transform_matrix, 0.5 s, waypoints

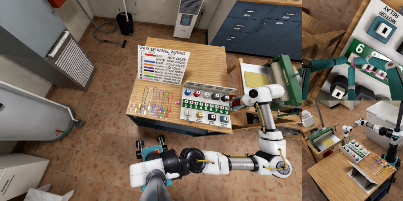R 335 -703 78, 1 2 -100, 37 93 2, 15, tips 0 -20 199, 10 3 199, -10 3 200. Base. Head -11 69. Camera 212 -20 887, 35 -7 -93, -19 -98 0
matrix: -0.929 0.371 0.011 0.335 0.371 0.929 0.017 -0.703 -0.004 0.020 -1.000 0.078; gripper: 0.015; thumb: 0.000 -0.020 0.199; index: 0.010 0.003 0.199; middle: -0.010 0.003 0.200
base: 0.000 0.000 0.000
head: -0.195 1.200

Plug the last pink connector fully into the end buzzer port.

matrix: -0.815 0.579 0.011 0.331 0.579 0.814 0.035 -0.676 0.011 0.035 -0.999 0.156; gripper: 0.028; thumb: 0.000 -0.021 0.199; index: 0.018 0.010 0.199; middle: -0.018 0.010 0.199
